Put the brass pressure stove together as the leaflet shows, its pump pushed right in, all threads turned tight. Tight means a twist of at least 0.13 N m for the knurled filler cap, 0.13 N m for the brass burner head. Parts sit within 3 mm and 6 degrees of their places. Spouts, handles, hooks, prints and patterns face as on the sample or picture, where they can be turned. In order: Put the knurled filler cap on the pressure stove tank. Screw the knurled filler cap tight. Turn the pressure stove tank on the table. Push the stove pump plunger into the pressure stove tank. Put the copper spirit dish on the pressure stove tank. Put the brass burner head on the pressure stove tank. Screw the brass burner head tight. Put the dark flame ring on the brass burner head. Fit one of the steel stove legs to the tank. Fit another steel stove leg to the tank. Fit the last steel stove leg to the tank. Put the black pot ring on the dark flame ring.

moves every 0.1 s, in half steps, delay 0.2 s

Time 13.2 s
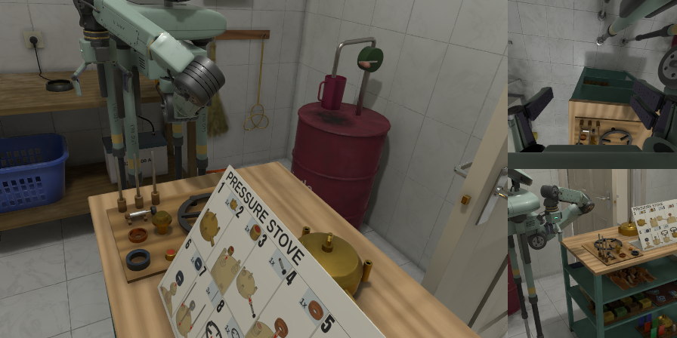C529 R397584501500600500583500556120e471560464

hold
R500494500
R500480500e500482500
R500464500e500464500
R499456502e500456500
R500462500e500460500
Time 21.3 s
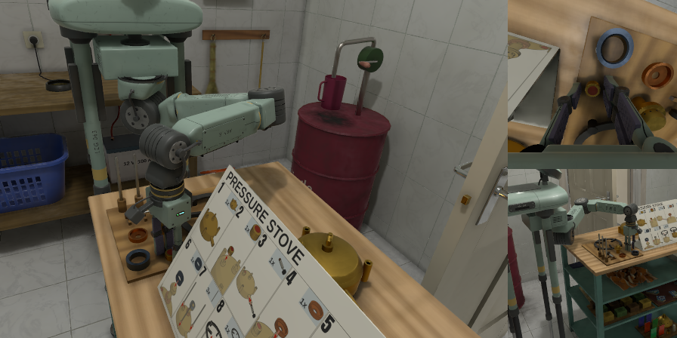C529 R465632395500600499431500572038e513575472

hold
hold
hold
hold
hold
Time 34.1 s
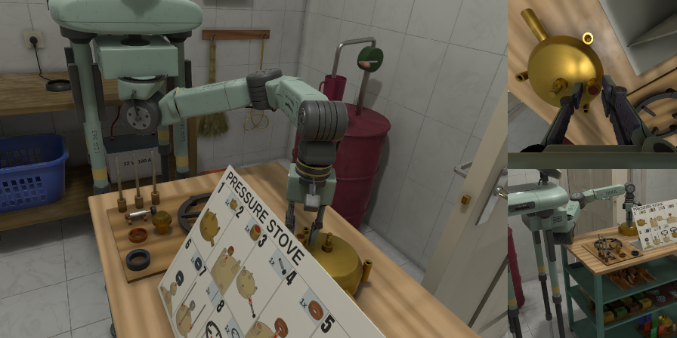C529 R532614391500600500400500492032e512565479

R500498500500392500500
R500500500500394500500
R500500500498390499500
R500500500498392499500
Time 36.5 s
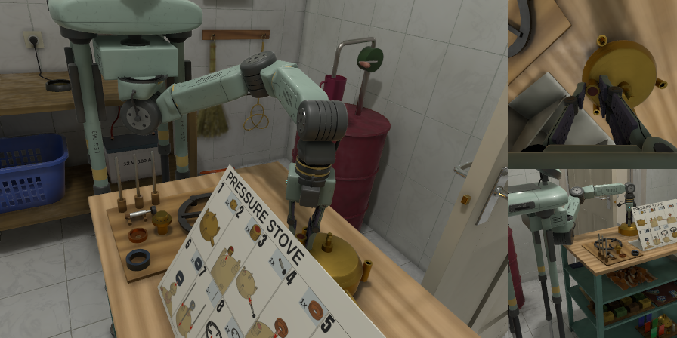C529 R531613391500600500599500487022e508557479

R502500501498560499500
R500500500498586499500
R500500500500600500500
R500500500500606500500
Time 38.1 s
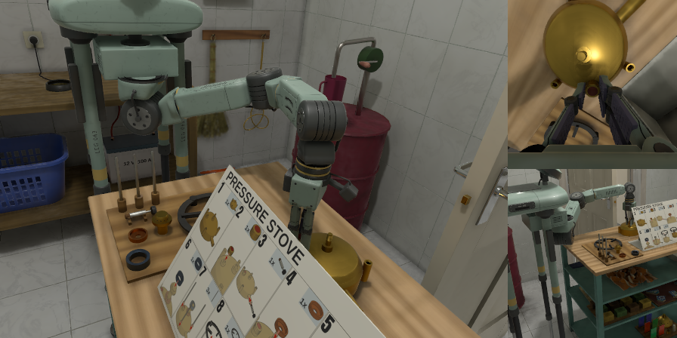C529 R532614391501600500450500413022e512566479

R499500502500606500500
R499500502500586500500
R499500502502560501500
R499500502502542501500
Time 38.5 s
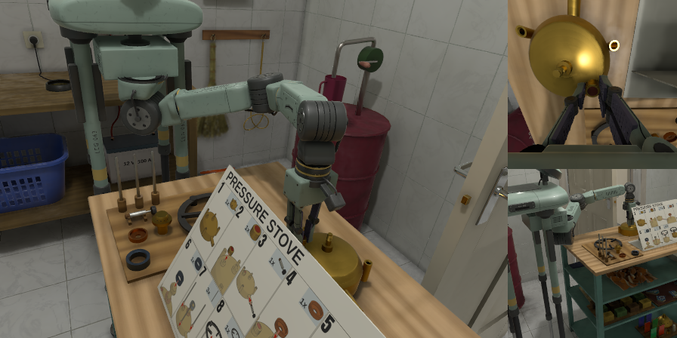C529 R532614391501600499406500466022e513569479

R499500502502536501500
R499500502500534500500
R499500502500536500500
R499500502502556501500
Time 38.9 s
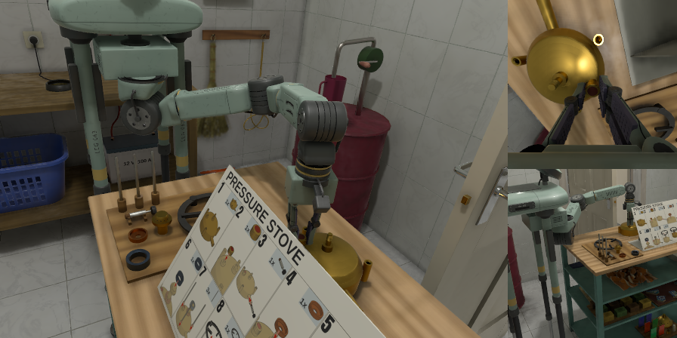C529 R531614391500600500400500495022e513570478

R499500502502584501500
R499500502500602500500
R499500502500606500500
R499500502502608501500
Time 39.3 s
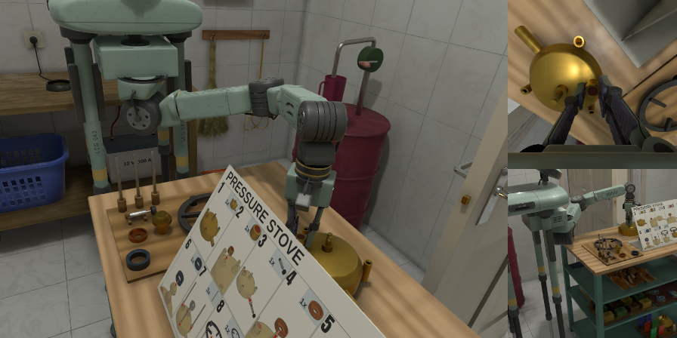C529 R531614391500600500412500548022e513571478

R500500500500500500500
hold
hold
hold
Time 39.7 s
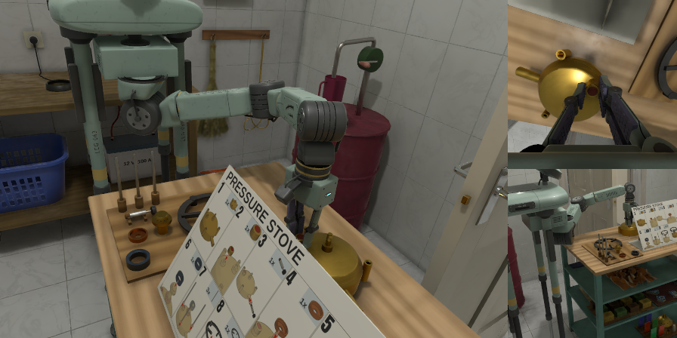C529 R531614391500600499424500565022e514572478

hold
R500500500500506500500
R500500500500534500500
R500500500500564500500
R500500500500586500500
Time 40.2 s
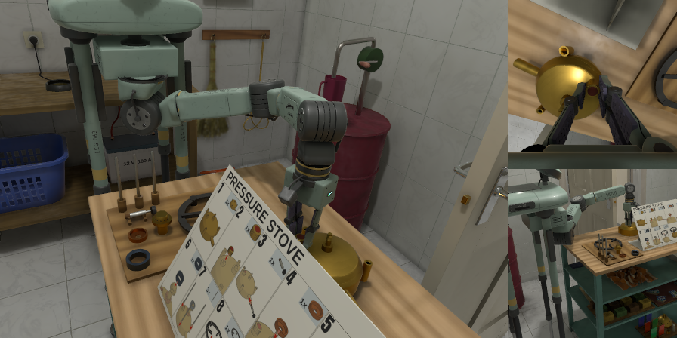C529 R531614391500600500427500568022e514572478

R500500500500596500500
R500500500501602498500e497488501
R500500500501602498500
R500500500500602500500
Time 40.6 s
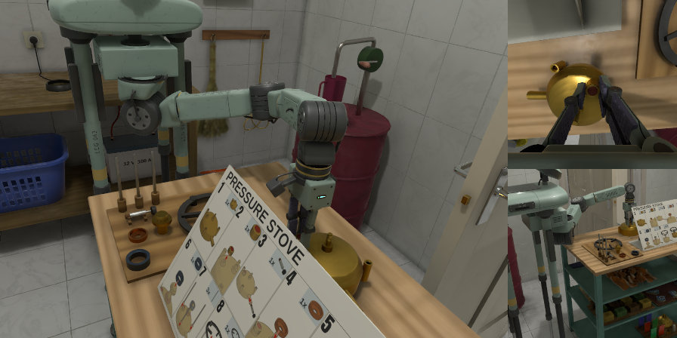C529 R531614391500600500482500598022e514572478

R500500500500602500500
R500500500500600500500
R501500498500600500500
R501500498501594498500
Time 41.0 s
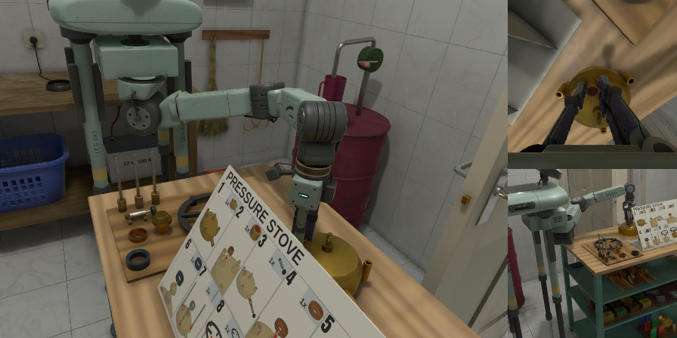C529 R531614391500600500553500585022e514574478

R501500498499582497500
R501500498498548499500
R501500498500520500500
hold
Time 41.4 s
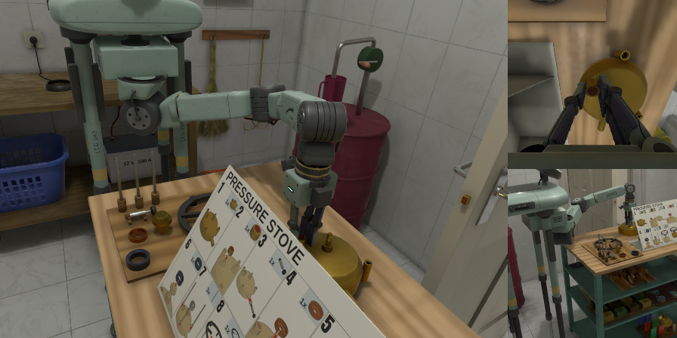C529 R531614391500600500593500537022e514575477

hold
R501500498498498499510
hold
hold
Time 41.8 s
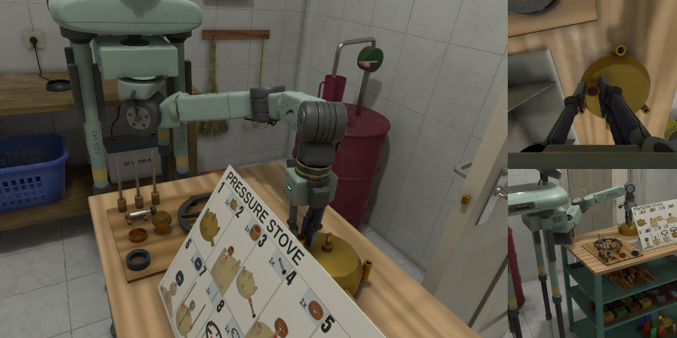C529 R531614391500600500594500533022e514575477

hold
R500500500500494500500
R500500500500464500500
R500500500500432500500
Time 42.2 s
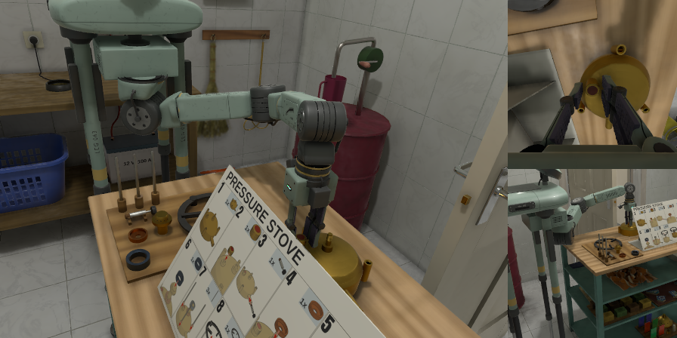C529 R531614391500600499594500534032e514575477

R500500500500408500500
R500500500500396500500
R500500500499392502500
R500500500499390502500
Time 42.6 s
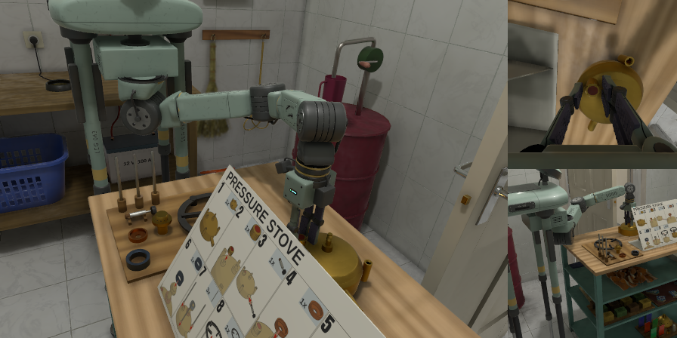C529 R531614391501600499564500577032e514573478

R500500500499390502500
R500498500500394500500
R499500502500394500500
R500500500500390500500
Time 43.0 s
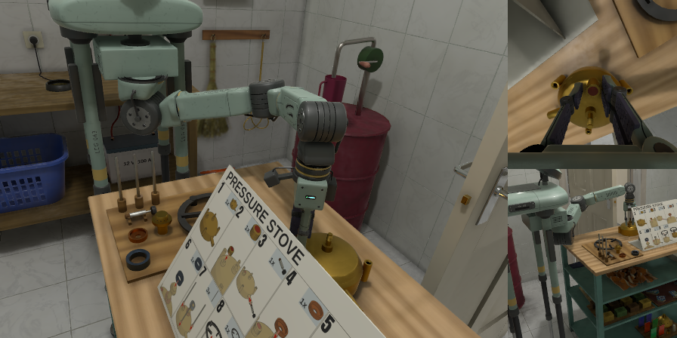C529 R531614391500600499491501600032e513571478

R500500500499390502500
R500500500499390502500
R502500501500390500500
R502500501500390500500
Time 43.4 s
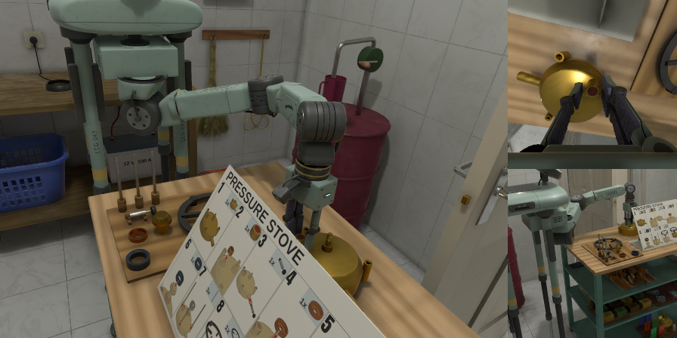C529 R531614391500600499423500563032e513568478

R500500500500388500500
R500498500500392500500
R500498500500392500500
R498500499499392502500
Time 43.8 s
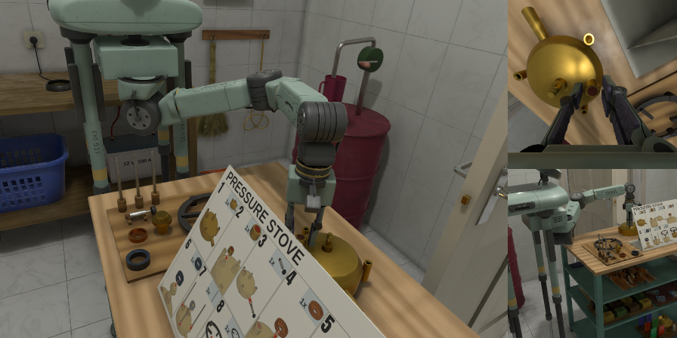C529 R531614391500600500401500488032e512565479

R500500500500390500500
R500500500500390500500
R500500500498392499500e497490503
R500500500499392502500e501502503
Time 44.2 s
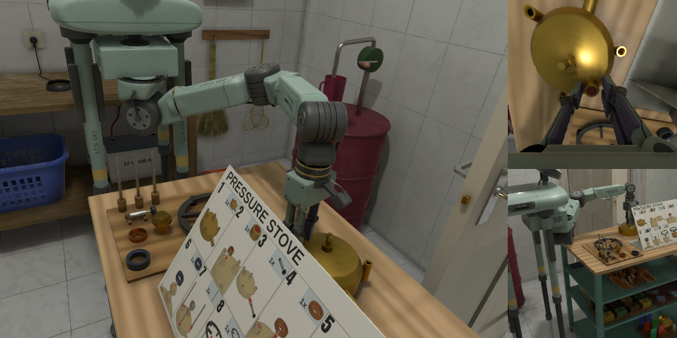C529 R531614391500600500439500421032e510561479

R500500500499392502500
R500500500500390500500e497492501
R499500502500392500500e502504501
R500500500500392500500
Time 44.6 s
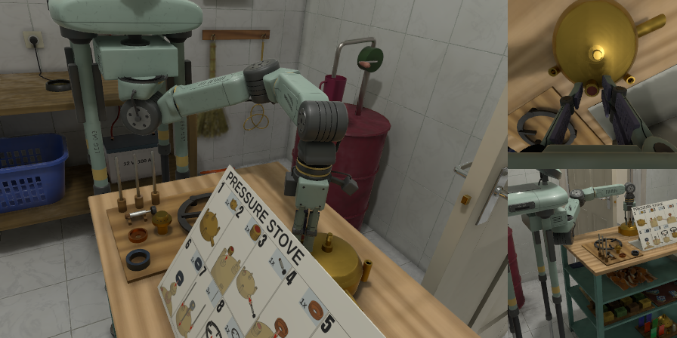C529 R531614391500600499514499401032e510560479

R500502500500392500500
R500498500500394500500
R500498500499402502500
R500500500499412502500
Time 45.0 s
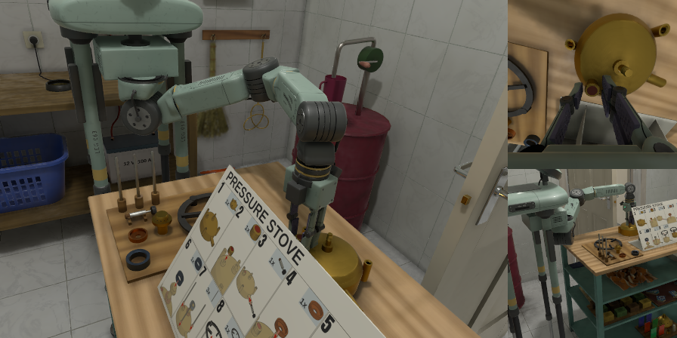C529 R531614391501600500580499440032e509558479

R500500500500446500500
R500500500500480500500
hold
R500500500500500500500
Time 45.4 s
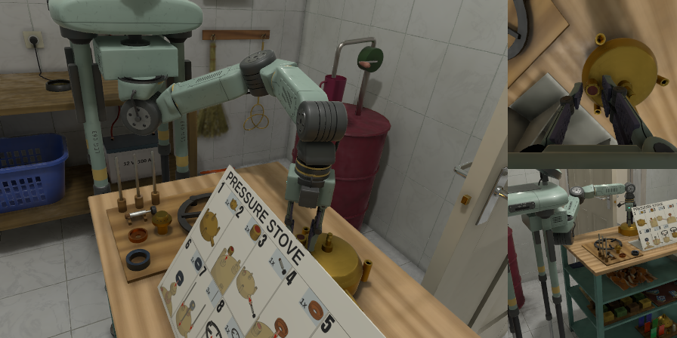C529 R531614391500600500599500486032e508556479

hold
R500500500500500500468
hold
hold
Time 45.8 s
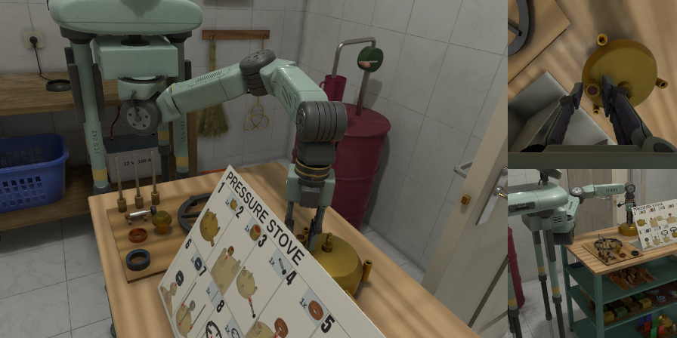C529 R531614391500600500599500487032e508556479

hold
hold
hold
R500500500500506500500
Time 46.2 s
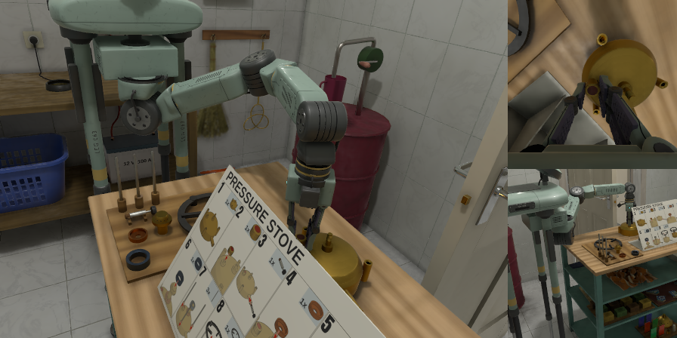C529 R531614391500600500599500487023e508556479

R500500500500536500500
R500500500500568500500
R500500500500590500500
R500500500500604500500
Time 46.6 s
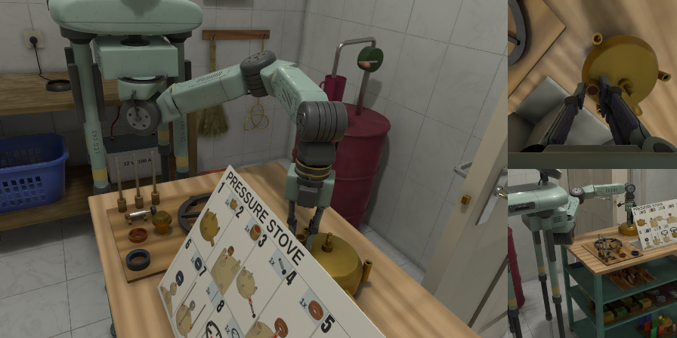C529 R531614391500600500593500463022e509557479

R500500500500608500500
R500500500501610498500
R500500500499608497500e510524502
R500500500500608500500
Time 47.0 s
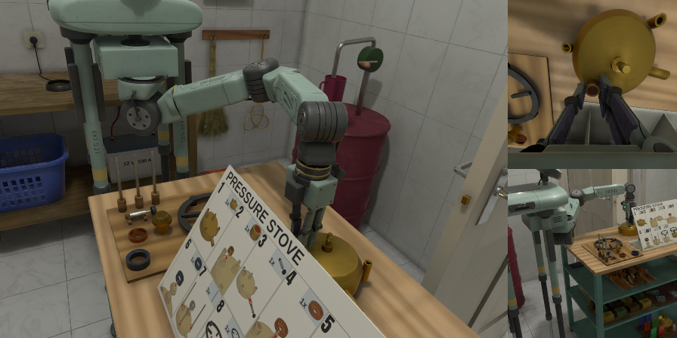C529 R531614391500600500540500409022e510561479

R500500500500610500500
R500500500500602500500
R500500500500578500500
R500500500500554500500
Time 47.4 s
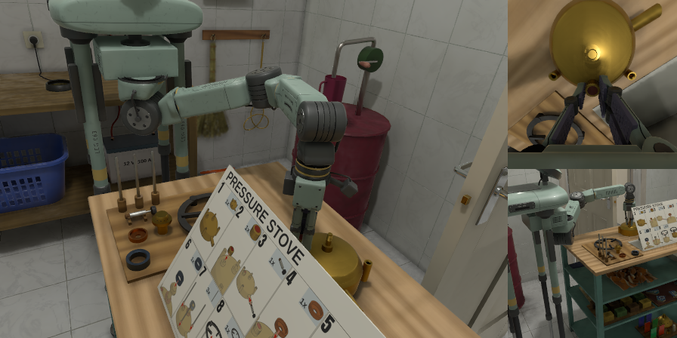C529 R531614391500600500465500406022e512566479

R500500500500540500500
R500500500500536500500
R500500500500534500500
R498500499500540500500
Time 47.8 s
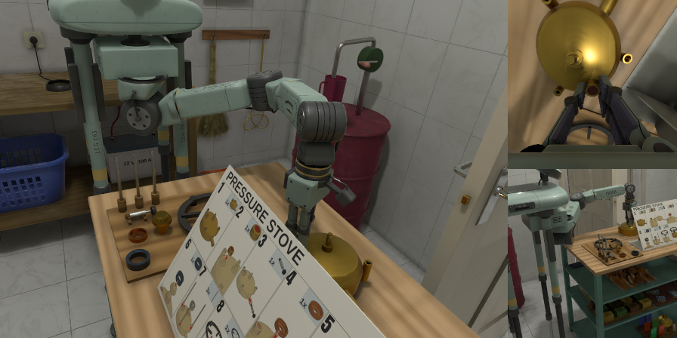C529 R531614391500600500435500424022e512567479

R498500499500566500500
R498500499500592500500
R500500500500604500500
R500500500500610500500
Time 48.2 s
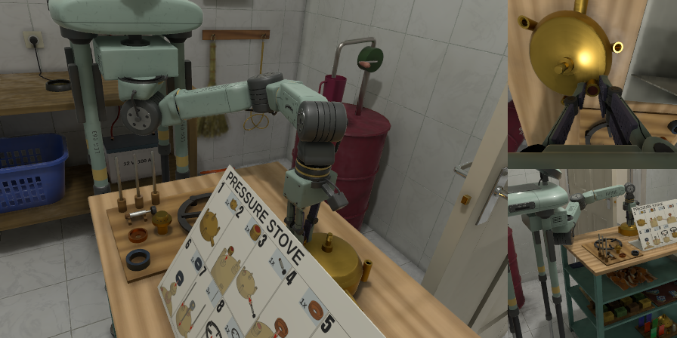C529 R531614391500600500408500461022e513569479

R498500499500610500500
R498500499500608500500
R498500499501610498500
R498500499501610498500
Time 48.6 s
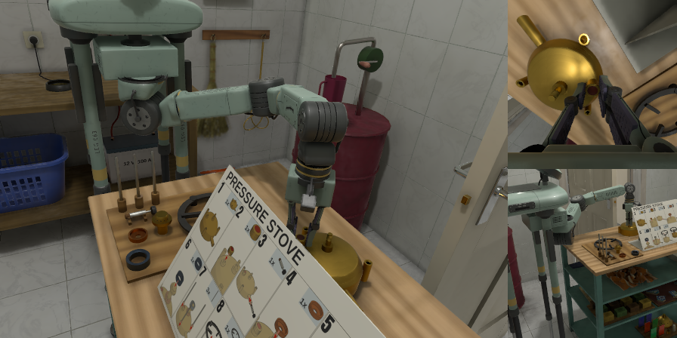C529 R531614391500600500407500538022e513571478

R498500499500610500500
R498500499500610500500e499496502
R497500501500610500500
R499500502500608500500e500498504
